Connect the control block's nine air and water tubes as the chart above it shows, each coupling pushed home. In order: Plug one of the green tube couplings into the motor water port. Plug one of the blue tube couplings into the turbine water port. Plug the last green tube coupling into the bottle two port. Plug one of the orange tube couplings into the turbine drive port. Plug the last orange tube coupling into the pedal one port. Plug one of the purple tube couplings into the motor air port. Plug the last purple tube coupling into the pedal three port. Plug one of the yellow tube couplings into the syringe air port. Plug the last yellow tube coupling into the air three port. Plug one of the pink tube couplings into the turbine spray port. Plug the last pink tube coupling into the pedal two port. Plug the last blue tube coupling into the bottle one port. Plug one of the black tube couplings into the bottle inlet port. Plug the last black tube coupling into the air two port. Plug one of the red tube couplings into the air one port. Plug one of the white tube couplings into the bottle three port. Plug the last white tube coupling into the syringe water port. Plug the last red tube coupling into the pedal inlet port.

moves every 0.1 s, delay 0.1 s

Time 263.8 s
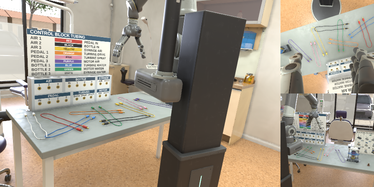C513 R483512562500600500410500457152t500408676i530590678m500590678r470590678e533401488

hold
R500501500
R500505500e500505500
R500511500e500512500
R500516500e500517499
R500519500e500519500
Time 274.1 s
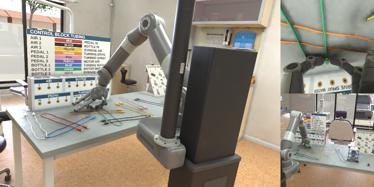C513 R430605563469590530416489446015t500479657i530623659m500518660r470622659e508474500

Rt500500501
hold
Rt500499502
Rt500499503
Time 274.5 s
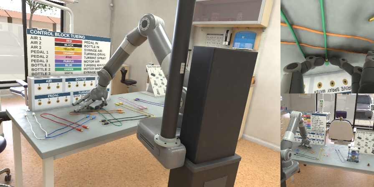C513 R430605563469590531416490446015t500480656i530623659m500518660r470622659e508474499

hold
R500503499
R499502499t500498503
R498502500
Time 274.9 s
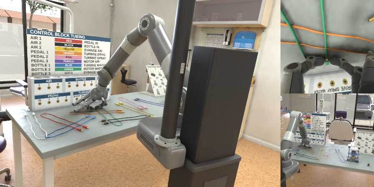C513 R430605563469590531416490446015t500480657i530623659m500518660r470622659e508474499

R498503500
R499505500
hold
hold
Rt500504501i500502498m500495500r500503498
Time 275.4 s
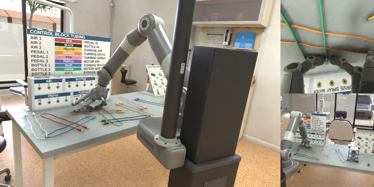C513 R430605563469590531416490446015t500480658i530623659m500518660r470622659e508474499

hold
Rt500504500m500495500
Rt500503501m500495500
Rt500499501m500499500
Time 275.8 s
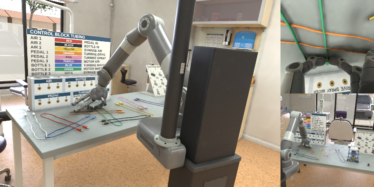C513 R430605563469590531416490446006t500484657i530622659m500513660r470624657e508474499

Rt500502499i500501499m500493496r500498502
Rt500508495i500498501m500484490r500493506
Rt500513492i500494504m500476484
Rt500514492i500493506m500476484r500492506
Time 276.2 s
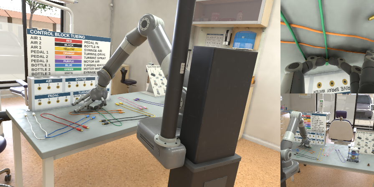C513 R430605563469590531416489446006t500484657i530617663m500513660r470620661e508474500

Rt500515491i500493505m500475483r500492506
Ri500494505r500492506
Ri500493505r500492505
Ri500492506r500492505
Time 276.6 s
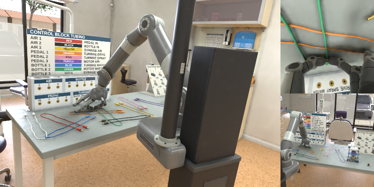C513 R430605563468590530416489446005t500484657i530615665m500512660r470611668e508474500

Ri500510492r500511491
Ri500513488
Ri500512489r500514490
Rt500515492i500510491r500508494
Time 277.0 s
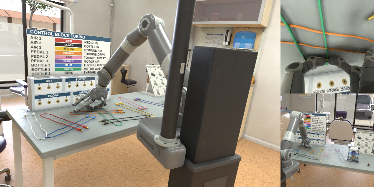C513 R430605563469590530416489446005t500484657i530623659m500513660r470620660e508474500

Ri500504496r500505496
Ri500502498r500503497
Ri500499501
hold
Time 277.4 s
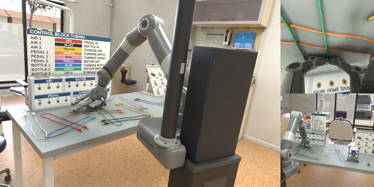C513 R430605563469590531416489446005t500484657i530627655m500513660r470625656e508474499

hold
hold
hold
R501501500
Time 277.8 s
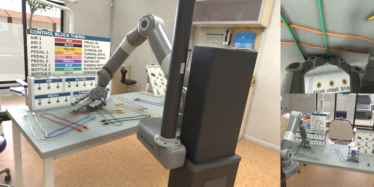C513 R430605563469590531416489446005t500484657i530626656m500513660r470626656e508474499

R501497500
R502487501
R503475502
R506463507499498501500
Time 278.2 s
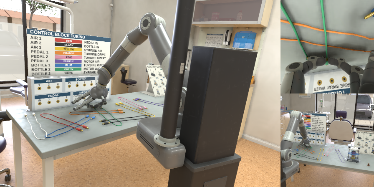C513 R430600564469590530416489446005t500484658i530626656m500512660r470626656e511472498

R512458514499497502500
R521461522498495503500e535489504
R528468529497494504500e532494506
R533481536497493504500e528500512
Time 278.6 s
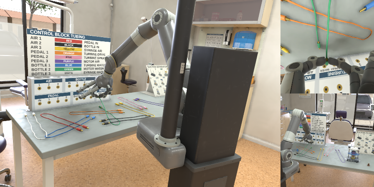C513 R439583572463589526421485441005t500484658i530626656m500512660r470626656e526467500

R537493540497493504500e529507522
R537504541497493504500
R536513539497493504500
R528522534497493504500
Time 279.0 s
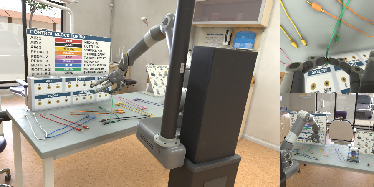C513 R454584590456588518429478433005t500484658i530626656m500512660r470626656e539473512

R518527529498495503500
R506524523499497502500
R497516516
R495508510
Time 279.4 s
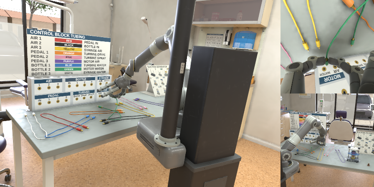C513 R457594601453587513434474430005t500484658i530626656m500512660r470626656e543484524

R495503506
hold
hold
hold
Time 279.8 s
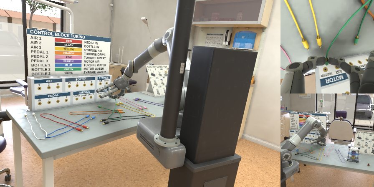C513 R456594602453587513433474430005t500484658i530626656m500512660r470626656e541485525

hold
hold
R500500500
hold
R498500503
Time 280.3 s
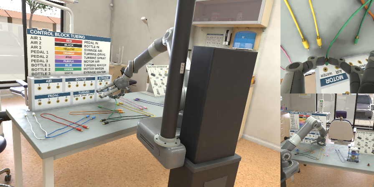C513 R456594602453587513433474430005t500484658i530626656m500512660r470626656e542485525

R495500506500502500500
R491500508499503500500
R489500510499504500500
R489500511500504500500
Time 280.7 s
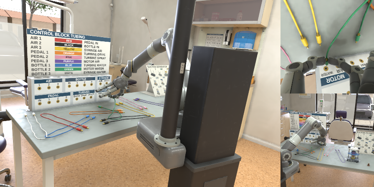C513 R453594605453587514430474433005t500484658i530626656m500512660r470626656e538487526

R490500511500504499500
R492500508
R493502506
R496502505501500500500
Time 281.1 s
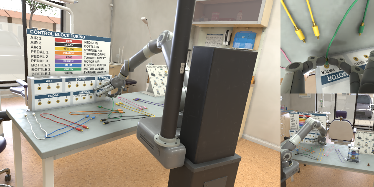C513 R449595609455588515428474436005t500484658i530626656m500512660r470626656e533490528

R495500504
R494499503501499501500
R494499503
R493499505500498501500r500501500
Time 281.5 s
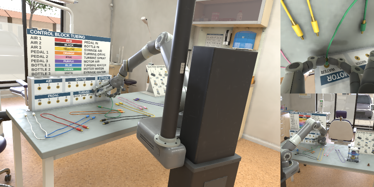C513 R448595610454587516429474435005t500484658i530626656m500512660r470626656e533492528

R491499506r500499501
R491499506500499500500r500498503
R489498507501500500500
R488499507
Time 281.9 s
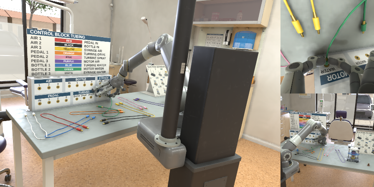C513 R447595612453587514431474432005t500484658i530626656m500512660r470626656e533494530

R489499506500501500500r500498502
R490499505
hold
hold
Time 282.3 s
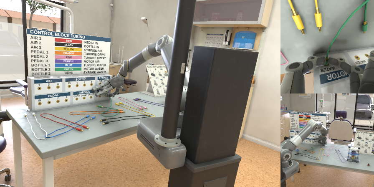C513 R446595613451586514434474430005t500484658i530626656m500512660r470626656e533495531

R492499503
R494500503
R496500503
R497500503
hold
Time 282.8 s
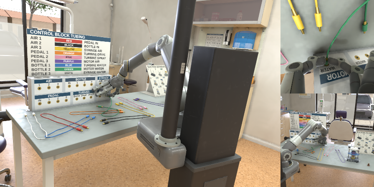C513 R446595613451586514434474430005t500484658i530626656m500512660r470626656e534495531

hold
Rt500508495m500487492r500501499
Rt500499500m500499500r500499500
Rt500498500m500501500r500499500
Rt500497500m500503500
Rt500496500m500505500r500501499
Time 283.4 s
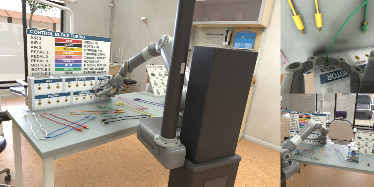C513 R446595613451586514434474429007t500483658i530626656m500513660r470625657e534495531

Rt500494500m500507500r500502498
Rt500496500i500499501
Rt500498500r500502498
Rm500501500
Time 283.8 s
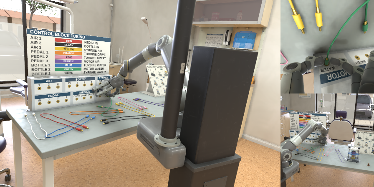C513 R446595613451586514434474429018t500478658i530625656m500519660r470626656e534495531

Rr500497502
R498498501
R500495501
R505492498r500496503
R512489493r500496502
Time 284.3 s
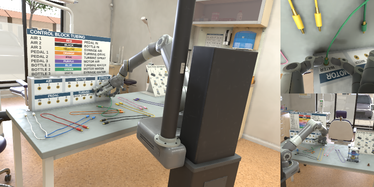C513 R446594612452586514434475429019t500478658i530625657m500520660r470622659e534493530

R519488483498505499500r500498501
R521491471499506499500r500504496
R514495461500510499500r500507494
R501499453500516498500
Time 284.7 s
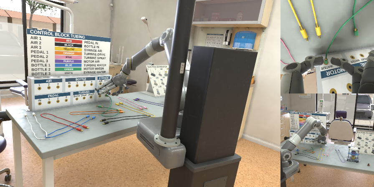C513 R454590603454587518428475435019t500478658i530625657m500520660r470615665e539480520

R492501455500519498500
R489501463500518498500r500505496
R489501470500516497500e470483467
R488500472500515497500r500505496e471487469
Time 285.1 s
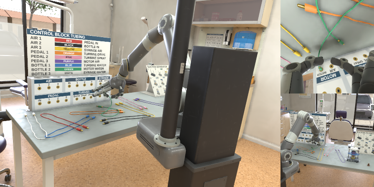C513 R452590585462588530413477457019t500478658i530625657m500520660r470618663e528469503

R487500472500515498500r500505496e470490468
R488500472501514498500r500504496e471492469
R488500473500514498500e472494470
R488500473500515498500e474497471
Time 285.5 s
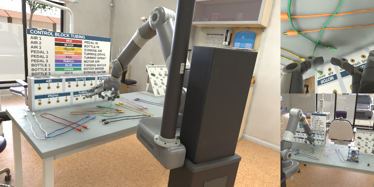C513 R447590573472588537405479477019t500478658i530625657m500520660r470623658e516465490

R487501470500516497500e475499471
R486501468500517497500e477500473
R485500467500518497500e480501477
R484501462500521497500e480503479
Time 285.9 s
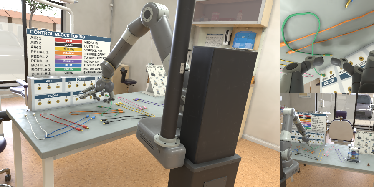C513 R442590559484589543402481502019t500478658i530625657m500520660r470625657e507464478

R481501455500524497500e476506477
R477501449499526496500
R477502447499528496500
R480505453499525497500
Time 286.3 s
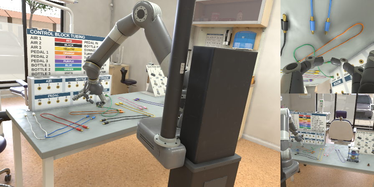C513 R433591536507590544411486544019t500478658i530625657m500520660r470625657e496468467

R484508462498520497500
R490509475498513498500
R495508488499507499500
R499505495
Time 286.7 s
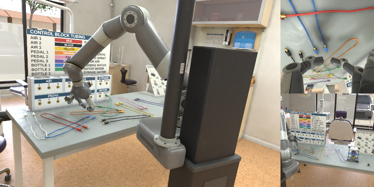C513 R428594524518590540422488561019t500478658i530625657m500520660r470625657e488473464

R499502499
hold
hold
R500501500
R500505500
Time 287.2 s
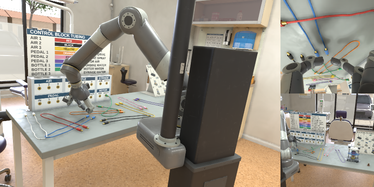C513 R428595524519590539423489562019t500478658i530625657m500520660r470625657e488474464

R500511501
R499518502
R499521502
R499518501
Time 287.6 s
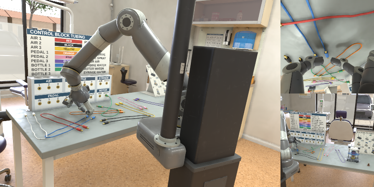C513 R428601524519590539423489562019t500478658i530625657m500520660r470625657e484477465

R500513500
R500508499499499501500
R500505500
R500505500500500500500t500500501
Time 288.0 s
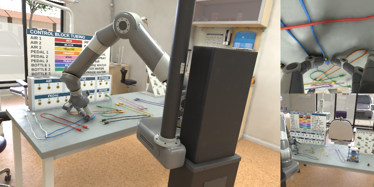C513 R428605524518590539422489562018t500479657i530625657m500520660r470625657e483478466

R500504500
hold
Rt500499502
Rt500501502m500497500
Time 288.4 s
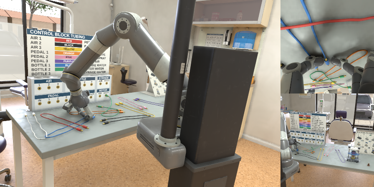C513 R428605524519590538422490562017t500479657i530625657m500520660r470625657e482479466

Rt500503502m500495500
Rm500495500
Rt500504501m500495500
Rm500495500
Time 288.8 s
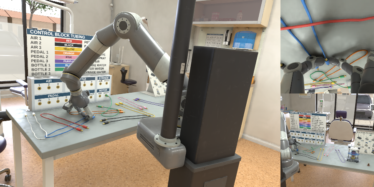C513 R428605524519590538422490562010t500482657i530625657m500515660r470625657e483478466

Rt500503501m500495500
Rt500498501m500498500
Rt500504498i500498501m500491495r500498502
Rt500510495i500495504m500482488r500494505
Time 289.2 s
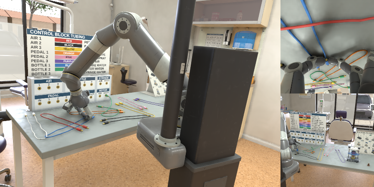C513 R428605524519590538422490562006t500482657i530623658m500512660r470624657e483478466

Rt500516492i500492506m500474482r500493506
Ri500492506r500492506
Ri500492506r500492506
Rt500516491i500492506m500474482r500492506
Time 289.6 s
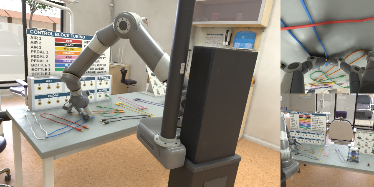C513 R428605524518590539422489562005t500483657i530618662m500511660r470615665e483478466

Rt500517491i500492506r500492505
Rr500492505
Ri500499501r500499501
Ri500509492r500514490
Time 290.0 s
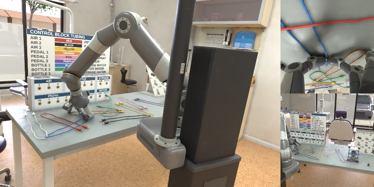C513 R427605524518590539422489562005t500483657i530617663m500511661r470607670e483478466

Rr500514490
Ri500508493m500473481r500514489
Rr500508493
hold
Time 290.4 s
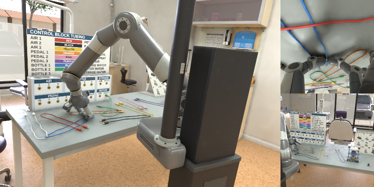C513 R427605524518590539422489562005t500483657i530626655m500512661r470624658e483478466

hold
hold
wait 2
R500502501
R500498501
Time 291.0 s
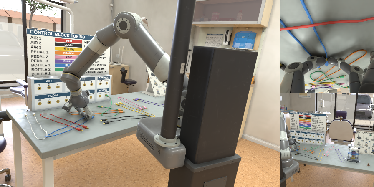C513 R427605524519590538422490562005t500483658i530626655m500511661r470626656e483478466

R501489501
R501479503501498501500
R502468508501492501500
R504462515501485501500
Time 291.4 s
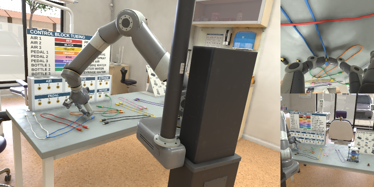C513 R428594527514590541417488555005t500483659i530626655m500511661r470626656e488474465

R507462525501477502500
R509466533502471502500
R510477537502470503500
R510488538501471503500
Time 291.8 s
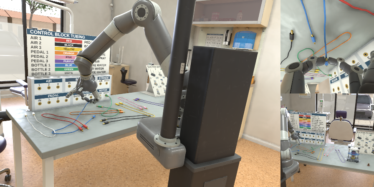C513 R430582539495589545403484520005t500483659i530626655m500511661r470626656e504463469

R509495536500474503500
R508499532500478503500e518496518
R508501529500480503500e514499518
R507501527499481502500e515501522
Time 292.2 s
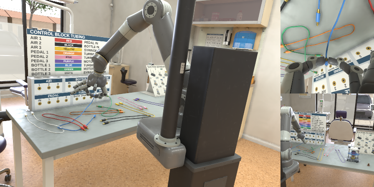C513 R434581555474589539404481480005t500483659i530626655m500511661r470626656e513461477

R507503526499482502500e516504526
R506507525499482503500e517506531
R505510523499481503500e518509535
R505511523499481503500e519511537
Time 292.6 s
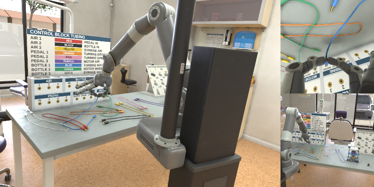C513 R436584566462588529414479453005t500483659i530626655m500511661r470626656e520464490

R505514524498481503500e519516541
R502520526498480503500
R499523526498481503500
R495519522498488502500
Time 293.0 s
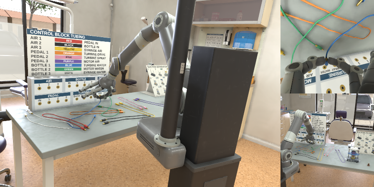C513 R436592577454587515431475432005t500483659i530626655m500511661r470626656e527473509

R492512514499495501500
R492506507500498501500
R496502504
hold
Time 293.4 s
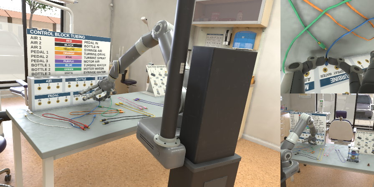C513 R433595580453587513434474430005t500483659i530626655m500511661r470626656e527479516

hold
hold
hold
hold
hold
